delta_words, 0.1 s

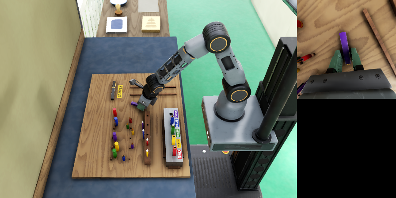R -44 1057 947, -34 93 14, 40 1 92, 27. Base. Camera 1088, -1 73 68, 100 1 0

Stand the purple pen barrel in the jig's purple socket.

R right 0 close 17 B500500500
